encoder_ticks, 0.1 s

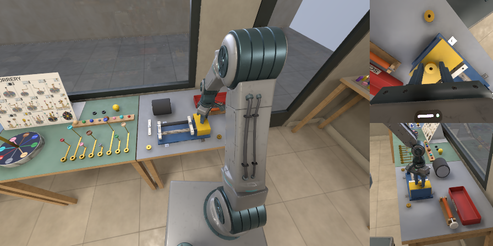R joints -13 26 -7 116 5 39 124, 503 54 96, 0 0 -100, -85 52 0, 37. Torso joints 490. Base. Camera -1 152 695, 62 2 -79, 2 -100 0
1903,2339,1969,3363,2103,2493,3460,37,490,0,0,2048

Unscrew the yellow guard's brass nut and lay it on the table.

1945,2337,2020,3364,2067,2492,3276,0,490,0,0,2048
